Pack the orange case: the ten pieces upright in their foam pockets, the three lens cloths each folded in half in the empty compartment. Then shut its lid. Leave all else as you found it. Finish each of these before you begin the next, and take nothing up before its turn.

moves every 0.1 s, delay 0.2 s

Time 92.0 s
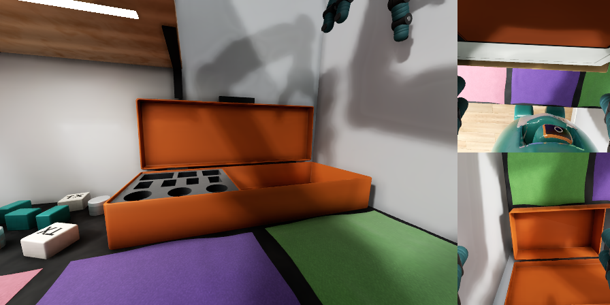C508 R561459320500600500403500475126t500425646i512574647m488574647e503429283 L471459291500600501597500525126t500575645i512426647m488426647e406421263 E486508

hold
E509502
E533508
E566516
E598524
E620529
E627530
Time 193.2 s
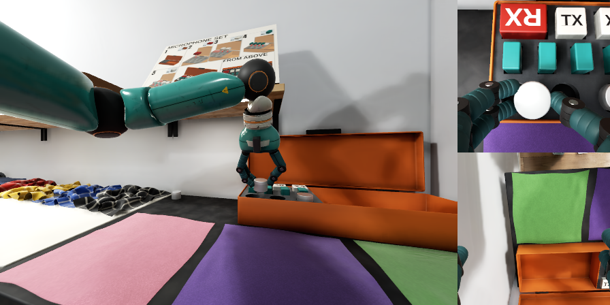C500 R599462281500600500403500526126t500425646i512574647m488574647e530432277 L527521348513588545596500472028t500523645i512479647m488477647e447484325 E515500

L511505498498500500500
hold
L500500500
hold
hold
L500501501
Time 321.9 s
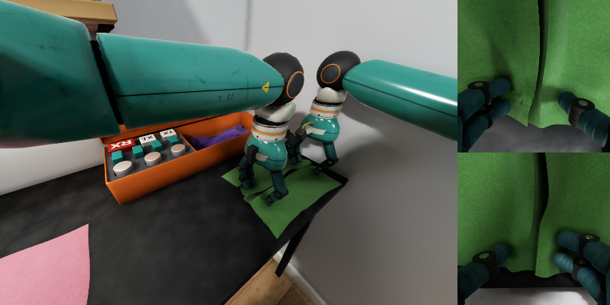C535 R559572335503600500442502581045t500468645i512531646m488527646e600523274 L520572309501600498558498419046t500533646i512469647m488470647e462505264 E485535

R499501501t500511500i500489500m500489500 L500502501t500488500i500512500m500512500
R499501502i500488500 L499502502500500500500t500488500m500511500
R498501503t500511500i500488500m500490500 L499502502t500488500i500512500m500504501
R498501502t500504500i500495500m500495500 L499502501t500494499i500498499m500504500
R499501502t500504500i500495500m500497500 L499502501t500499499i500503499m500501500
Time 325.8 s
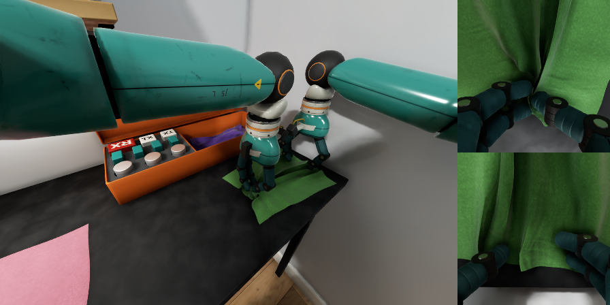C535 R556572339504600497442505581043t500471643i512525645m488536646e595522278 L518572312501600499558499419000t500507643i512490645m488492646e462504264 E485535

R500501500
R500501500t500499501
Rt500499501i500500501m500497501
R500501500m500498501
R500501501t500499501
hold
R500501500
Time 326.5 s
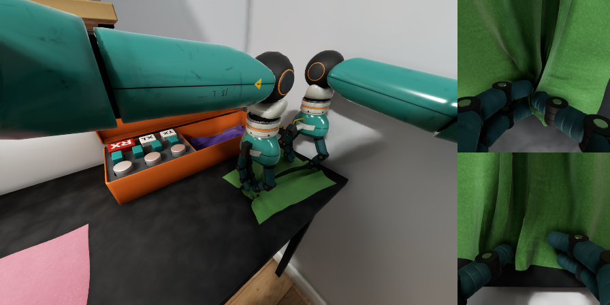C535 R556572339504600497442505581038t500470645i512521646m488530646e594521279 L518572312501600499558499419000t500507643i512491645m488492646e462503265 E485535

R500501500
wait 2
R500501500501500501500t500502500i500498500m500498500
R500502500503500502500t500507499i500495499m500494499
R501502499t500513497i500490498m500490498
R502501498t500516495i500487496m500486497
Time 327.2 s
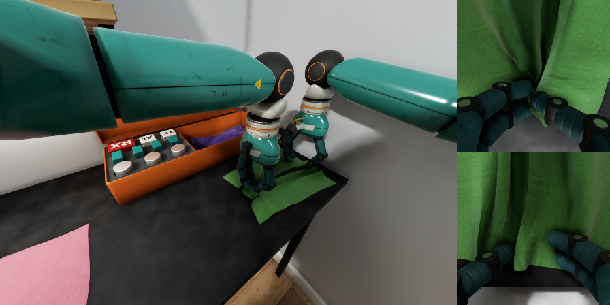C535 R556572340503600499442502581035t500472645i512520646m488528646e595522278 L518572312501600499558499419000t500507643i512491645m488492646e462503264 E485535

R502501498t500514495i500488496m500487497
R501500499t500510497i500491498m500490498
R501499499t500506499i500493499m500493499
R501500498t500505500i500495500m500494500
R501500498t500504499i500495499m500495499
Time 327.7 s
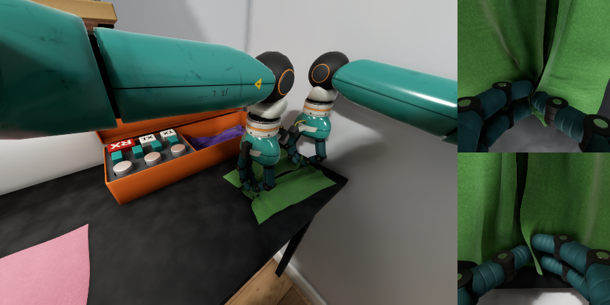C535 R556572339502600500442502581001t500490640i512505642m488512643e596522277 L518572312501600499558499419000t500507643i512491645m488492646e462503264 E485535

R502500498t500505499i500494499m500495499
R502500498
R501501498t500503500i500496499m500498500
R501501498t500501501i500497500m500501502
R502501498t500499501i500499500m500503502
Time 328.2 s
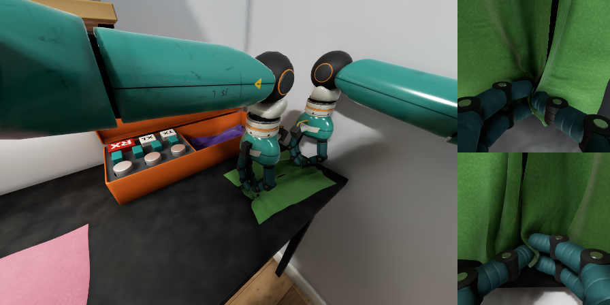C535 R557572338502600500442502581000t500491641i512504644m488507643e597523276 L518572312501600499558499419000t500507643i512491645m488492646e462503265 E485535

Rt500498502i500499501m500503502
Rt500497502
Ri500500501m500502501
Rt500498501
R500500500
Ri500501501m500501501
hold
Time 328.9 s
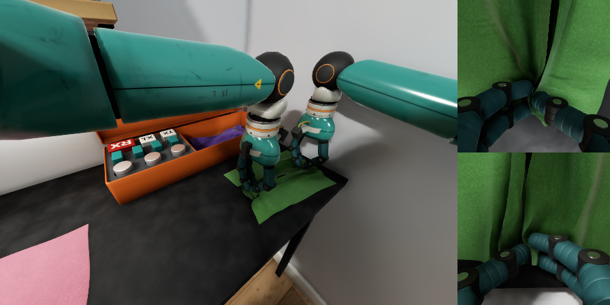C535 R558572337502600500442502581003t500488645i512504646m488511646e598523275 L518572312501600499558499419000t500507643i512491645m488492646e462503264 E485535

hold
Rt500505498i500496498m500496498
Rt500511496i500492497m500492497
Rt500513494i500489495m500490496
Rt500511495m500492497
Rt500511495i500489495m500494498
R500500500
hold
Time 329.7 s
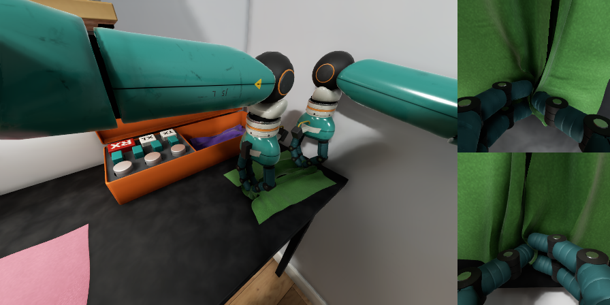C535 R557572337502600500442502581000t500492643i512503645m488505644e598523276 L518572312501600499558499419000t500507643i512491645m488492646e462503264 E485535

R500499500
hold
Rt500511495
hold
Rm500494498
Ri500488495 L500499500
R499497500502500501500 L499497500502500501500
R497494501503500502500 L499493499504500501500
R496490503504500503500t500512494 L498489499505500501500
R495487504506500503500 L496487499506500502500
